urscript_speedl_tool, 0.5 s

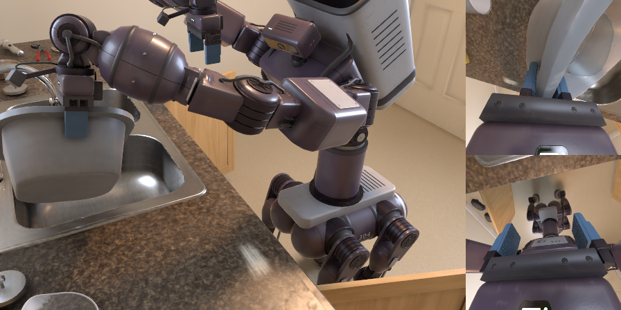R -73 389 1118, 0 100 0, -44 0 90, 94. L -297 408 740, -8 95 -30, -45 24 86, 23. Camera 671, 0 53 85, 100 0 0

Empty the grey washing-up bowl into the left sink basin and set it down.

speedl(in_tool([0.000, 0.000, 0.000, 0.00, 0.00, 0.00]), a=5) # right
rq_move(0) # right
speedl(in_tool([0.000, 0.009, -0.007, 0.05, 0.00, 0.01]), a=5) # left
rq_move(254) # left
